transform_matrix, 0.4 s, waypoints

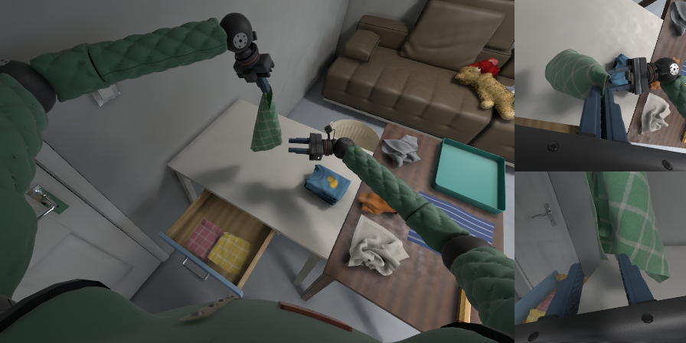R 783 -70 1005, 1 100 -3, 100 -1 0, 41. L 813 47 1241, 22 -38 -90, -35 -89 29, 2. Base. Head 6 53. Camera 140 7 1688, 59 6 -81, 10 -100 0
right matrix: 0.005 1.000 0.009 0.783 0.029 -0.009 1.000 -0.070 1.000 -0.005 -0.029 1.005; gripper: 0.041
left matrix: 0.909 -0.352 0.224 0.813 -0.251 -0.891 -0.378 0.047 0.333 0.287 -0.898 1.241; gripper: 0.002
base: 0.000 0.000 0.000
head: 0.099 0.929

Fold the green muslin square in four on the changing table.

right matrix: 0.002 1.000 0.009 0.783 0.077 -0.009 0.997 -0.065 0.997 -0.001 -0.077 1.006; gripper: 0.038
left matrix: 0.909 -0.352 0.224 0.813 -0.252 -0.891 -0.377 0.047 0.333 0.287 -0.898 1.241; gripper: 0.006
